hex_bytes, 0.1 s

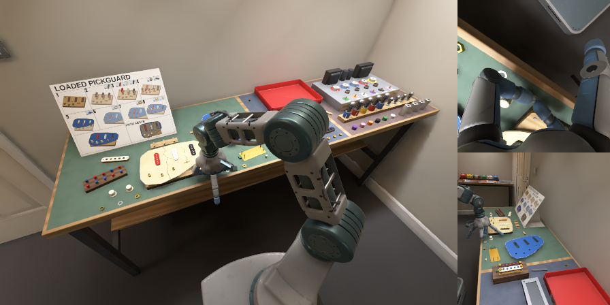R -66 647 485, -2 99 11, -98 1 -19, 7, tips 0 -15 127, 117 0 144, 0 12 127, -118 0 143. Base. Head -13 47. Camera 646, 0 73 69, 100 0 0

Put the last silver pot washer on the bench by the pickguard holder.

8057FF823800800800F98800800800800800800800800800800800800800800800800800
